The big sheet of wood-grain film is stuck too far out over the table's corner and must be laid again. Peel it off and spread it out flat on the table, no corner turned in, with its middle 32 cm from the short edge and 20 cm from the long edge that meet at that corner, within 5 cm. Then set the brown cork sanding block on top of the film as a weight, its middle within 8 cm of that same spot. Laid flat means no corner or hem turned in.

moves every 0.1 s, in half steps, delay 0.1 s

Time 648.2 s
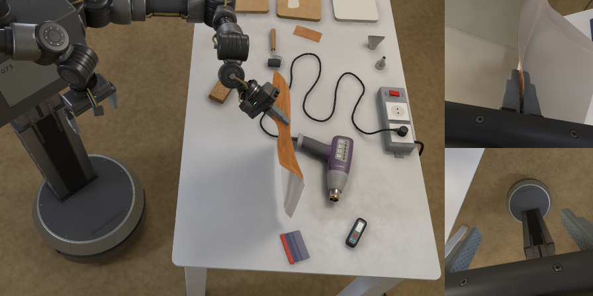C560 R425767424500600500427500432110e360677409 L559787437578545457450587499002e507767531

hold
hold
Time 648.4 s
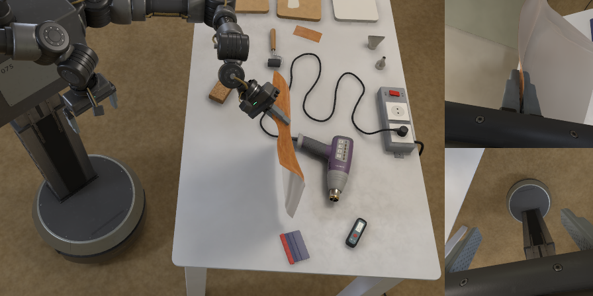C560 R425767424500600500427500432110e360677409 L559788437578545457450587499002e507767531

hold
hold
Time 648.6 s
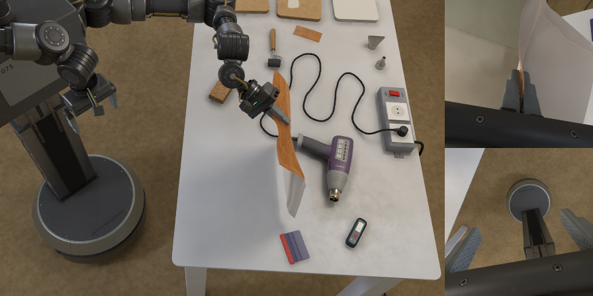C560 R425767424500600500427500432110e360677409 L559788437578545457450587499002e507767531

hold
hold
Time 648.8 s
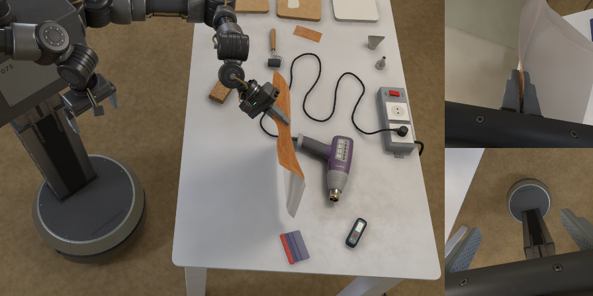C560 R425767424500600500427500432110e360677409 L559787437578545457450587499002e507767531

hold
hold
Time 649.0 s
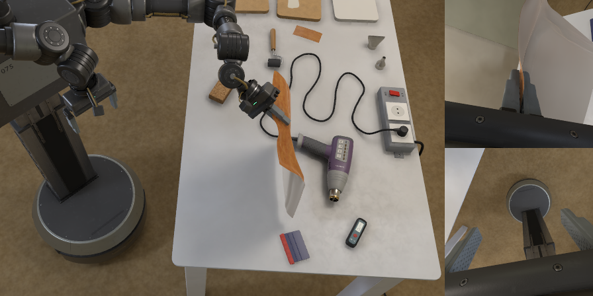C560 R425767424500600500427500432110e360677409 L559787437578545457450587499002e507767531

hold
hold
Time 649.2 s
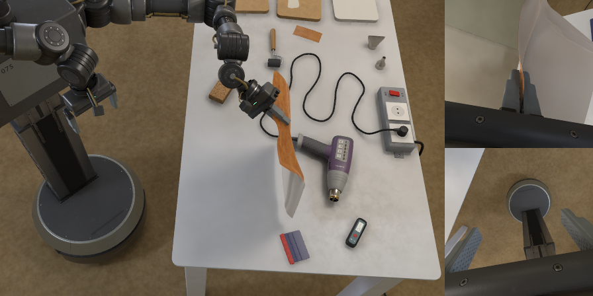C560 R425767424500600500427500432110e360677409 L559788437578545457450587499002e507767531

hold
hold
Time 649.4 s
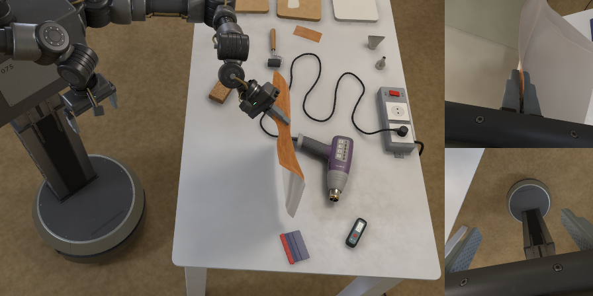C560 R425767424500600500427500432110e360677409 L559788437578545457450587499002e507767531

hold
hold
L506504493500504502500
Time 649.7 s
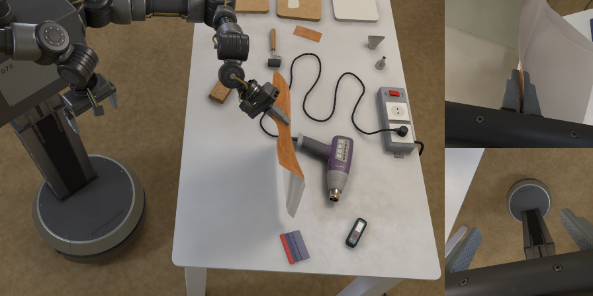C560 R425767424500600500427500432110e360677409 L559787437578545457450587499002e507767531

L509510488500506502500
L508518485500508500500
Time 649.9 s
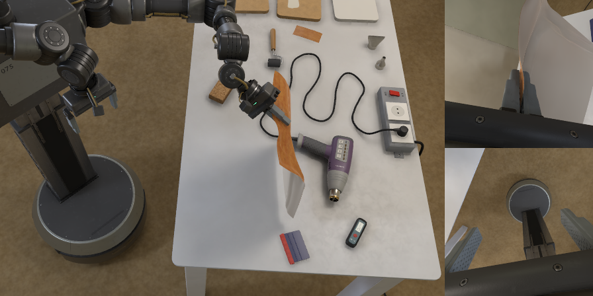C560 R425767424500600500427500432110e360677409 L559788437578545456450587499002e507768531

L499526485500508498500
L483536492500506500500
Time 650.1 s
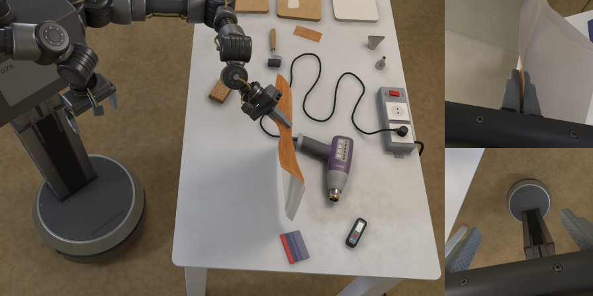C560 R425767424500600500427500432110e360677409 L560790435576545454450586501002e507769531

L464542498499504504500
L440542502500502508500
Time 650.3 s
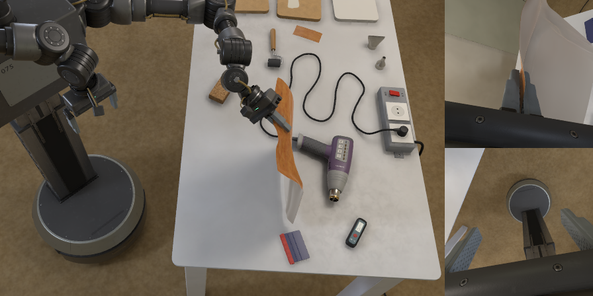C560 R425767424500600500427500432110e360677409 L559793434576545452450587502002e506770532

L423538502501500513500
L415534503502500517500
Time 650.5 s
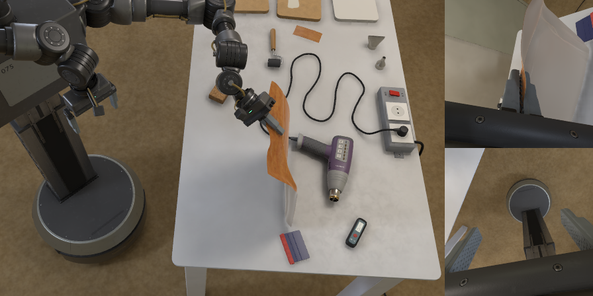C560 R426767424500600500427500432110e360677409 L556797434574546452449586502002e506772533

L411538502502500519500
L413542502502500519500e502488467
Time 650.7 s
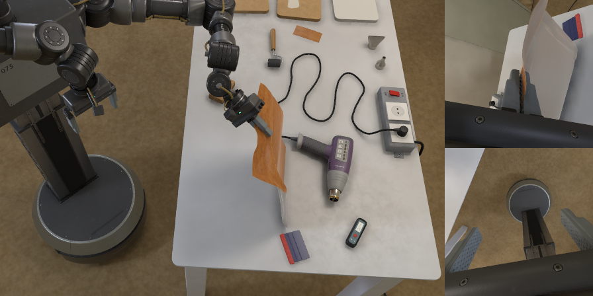C560 R425767424500600500427500432110e360677409 L547800435572549452445583503002e506773531

L417548503503498521500e506468465
L419552503503498521500e508458465
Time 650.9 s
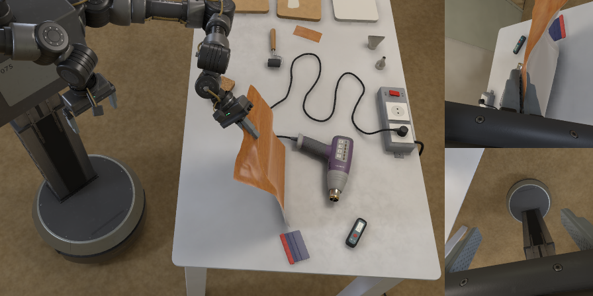C560 R425767424500600500427500432110e360677409 L536805435568555452439579503002e506772528

L421558504503500521500e503458468
L423562502501500521500e503460470
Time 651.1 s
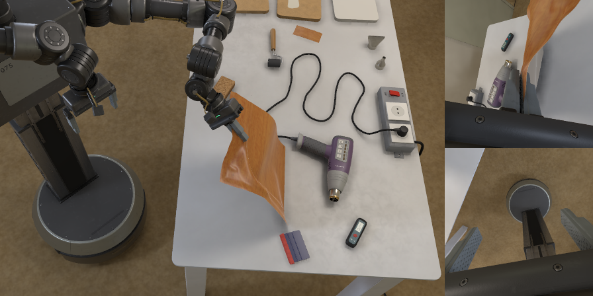C560 R425767424500600500427500432110e361677409 L527810435564560452433574503002e507768525

L427564503501500521500e502464467
Re498500500 L432570502502500517500e500474465
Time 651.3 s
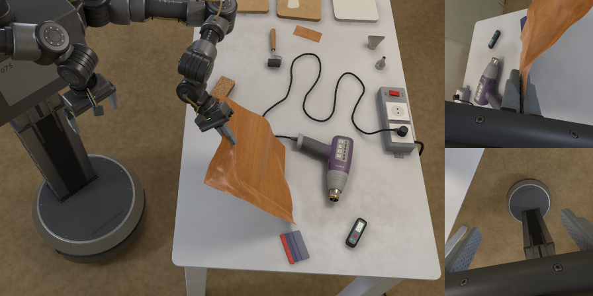C560 R425767424500600500427500432110e361677409 L519816435560564452428570503002e508764522

L437572504503500515500e500492465
L449576500e498524473
